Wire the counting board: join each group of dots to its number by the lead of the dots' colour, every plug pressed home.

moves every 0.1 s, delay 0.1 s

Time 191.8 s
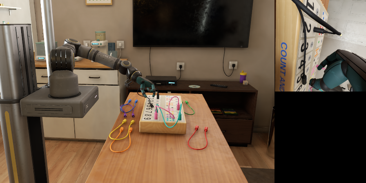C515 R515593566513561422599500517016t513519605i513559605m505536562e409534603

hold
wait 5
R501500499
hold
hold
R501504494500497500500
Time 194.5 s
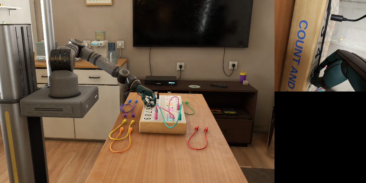C515 R516601556522560423596500528008t512525605i513555605m505536562e414535603

Rt500505500i500496500
Rt500505500i500496500
Rt500501500i500499500
Rt501507497i501493498m500500499
Rt502514494i502487495m500500497
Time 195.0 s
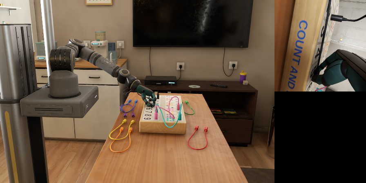C515 R516601556522560423596500528003t512529605i513552606m505536562e414535603

Rt502519492i503482493
Rt502517493i503483493m500500497
Ri503483493m500500497
hold
Rm500500497
hold
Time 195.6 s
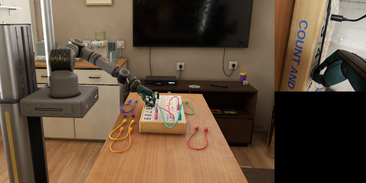C515 R516601556522560423596500528000t513531604i513551605m505537557e414535603

hold
R500498499m500500498
R500496499
R500492499
R500487499m500501498
R501486499
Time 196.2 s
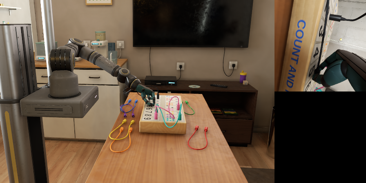C515 R516599556522560423596500528000t513531604i513551605m506537554e414534603

hold
R501495499
R500498499
hold
hold
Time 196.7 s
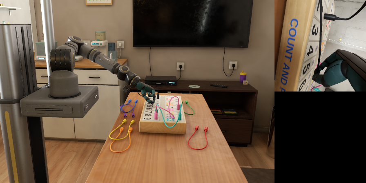C515 R516596556522560423596500528001t513531604i513551605m506538553e414531602

R505486499
R510473498502500500500t502515494
R513466498508500502500i503484494
R513468497515501504500
R512474496520501506500t502515495
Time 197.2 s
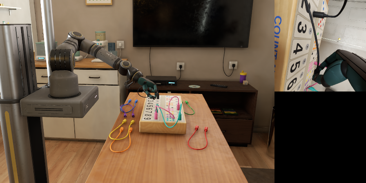C515 R519588556521565427596500528001t513531604i514551605m506538553e417520599

R510478495523501506500t502514495
R509481495524500506500i502485494
R509483495524500506500
R509484495524500507500
R510485495524500507500
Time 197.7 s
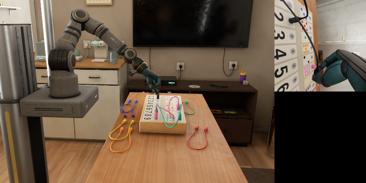C515 R522582556514584448596500527001t512530604i514550605m506538553e427498584

R511486495524500507500
R513488495524500506500
R516490495524500506500
R519491495524500505500
R521493495524500506500
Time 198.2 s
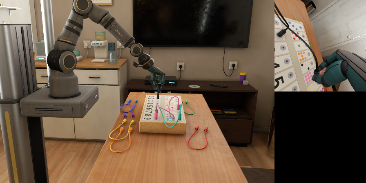C515 R526578555505597478596501527001t512530604i514550605m506538553e437484557

R522495495524500506500e524504457
R523498495524500506500
R524500496525501506500
R524501496525501506500
R524501495526501506500
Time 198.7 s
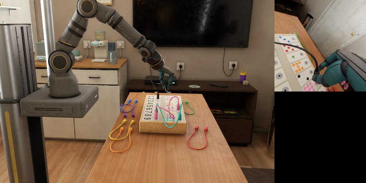C515 R535577554497600509597501526001t512530604i514550605m506538553e447485540

R523502495525500506500
R523502495525500506500
R523503495524500506500
R522504495524501506500
R520510495522501505500
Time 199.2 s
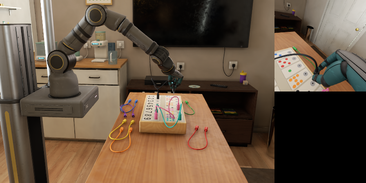C515 R545577553488589544597500526001t512530604i514550605m506538553e460496529

R517518496520501504500
R512527497514500503500
R507532498
R503531499
R501527500
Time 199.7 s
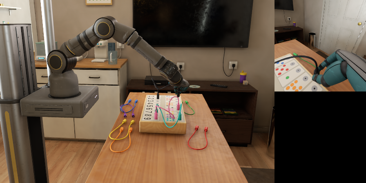C515 R550585553484579559597500526001t512530604i514550605m506538553e467506523

R500518500
hold
hold
Rt504514495
hold
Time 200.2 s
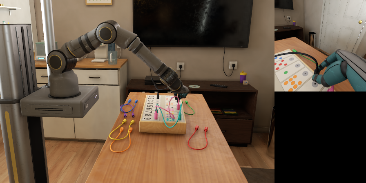C515 R550591553484579560597500526001t512530604i514550605m506538553e469510522

hold
hold
hold
hold
hold
hold
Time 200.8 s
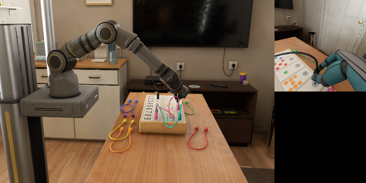C515 R550591553484579560597500525001t514530604i514550605m506538553e469510522

R500502500
R501505501t501515495
R501507501
R501508500
R500509500
R500509499
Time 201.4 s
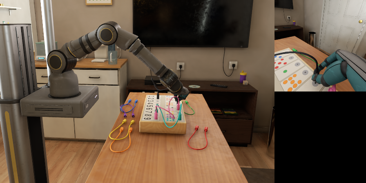C515 R550594553484579560597500525001t513530604i514550605m506538553e470512522

hold
hold
Rt501516494
hold
hold
R499502499t502523490i504479491
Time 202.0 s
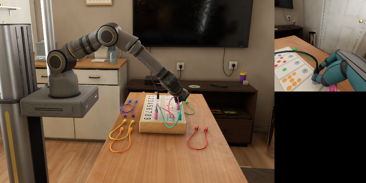C515 R550595553484579560597500525001t514530604i514550605m506538553e471513522

R498503499t502526487i504476488
R497505499t503527487
R498506499i505475488
R498508498
R499508498
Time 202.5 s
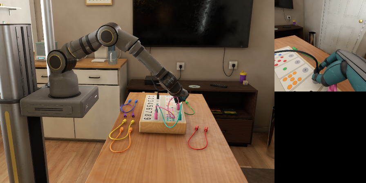C515 R549596553485579560597500526000t513531604i514550605m506538553e471513521

R498510498
R498511499
R498512500
R499512501
hold
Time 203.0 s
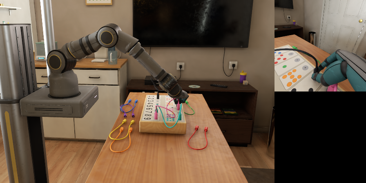C515 R549598553485579560597499525000t515532604i513551605m506538553e471514521

hold
R499507501500500501500
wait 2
R499504500t501523489i504477489m500500501
R499502500t499509496i502488496m500500502
R499500501t498494500i500503500m500499505
R499499501t498488501i499508500m500499508
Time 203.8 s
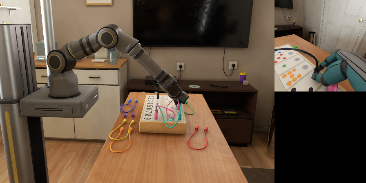C515 R549598553485579560597499525000t515532604i514551605m506538553e471514521

R499498501t498487501i499509500
R500495499t498488500
R501488494499500500500t499492500i500502500m500500502
R502481490498500499500t499495500
R500475494492500498500t499500500i500499500
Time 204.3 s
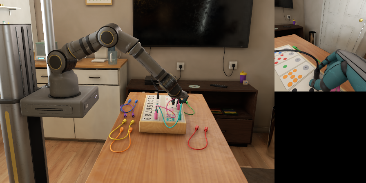C515 R549596552484579559597500525020t512516604i513560605m506536562e470512521

R496474502487500497500t500503500
R492474512481500496500t501504500
R490475518478500495500
R490475520477500494500
R490474521477500494500t500501500
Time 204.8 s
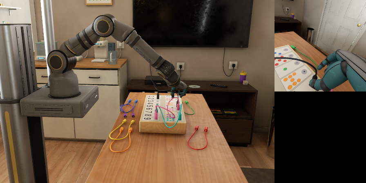C515 R548588553488589545597500525017t513518604i513560605m506536562e465502527

R490470520479500494500
R490465519480500495500
R491463517483500496500
R492465515486500497500
R495475510491500498500
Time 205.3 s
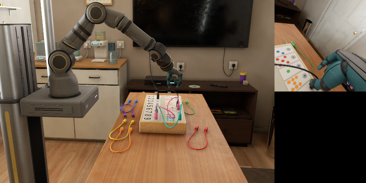C515 R544576561495598518597500525016t513519604i513559605m506536562e454490541

R497486505
hold
hold
hold
R511503498504500501500
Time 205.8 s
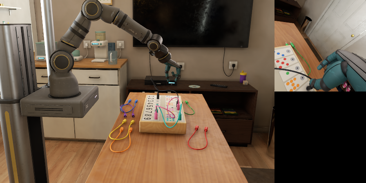C515 R543570563497599510597500525016t513519604i513559605m506536562e450488545

R521508498508500502500
R532512496512501503500
R536514497514501503500
R534513496514501503500
R531512497513501502500
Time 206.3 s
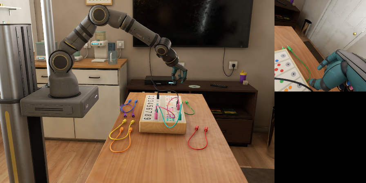C515 R552573563494597521597501524016t513519604i513559605m506536562e458493542

R526510497511501502500
R522508497509501501500
R514505498
hold
hold
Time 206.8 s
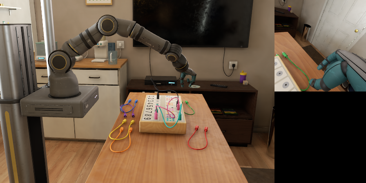C515 R561577562492594534597500523016t513519604i513559605m506536562e468504538

R500500500501500500500
Re500501503
hold
hold
R500499499
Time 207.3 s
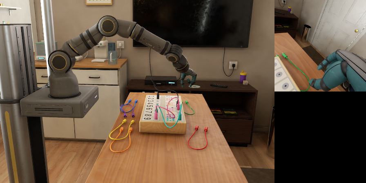C515 R561577562492593535597500523016t513519604i513559605m506536562e468505539

hold
B500504500
B500515499
B500530499
B500545498
B501556498
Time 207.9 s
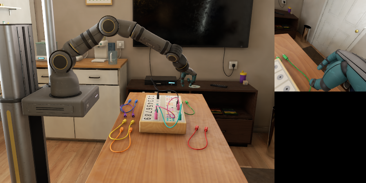C515 R562577567492593535597500523016t513519604i513559605m506536562e469505544

B501561498
B501560498
B500553498
B500542498
B500527499
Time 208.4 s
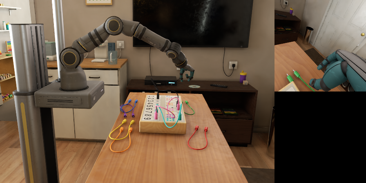C515 R565577595492593535597500523016t513519604i513559605m506536562e472505572

hold
hold
hold
hold
hold
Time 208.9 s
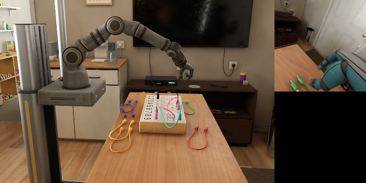C515 R566577600492593535597500522016t513519604i513559605m506536562e472505578

hold
hold
R511503499504500501500
R521510498508500502500
R524527497509501502500
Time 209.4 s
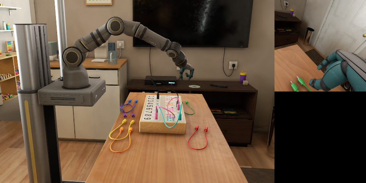C515 R567577601491593536597500522016t513519604i513559605m506536562e473505578

R519543498508501501500
R511552500
R505553502503500500500
R502548505502500500500
R500542508
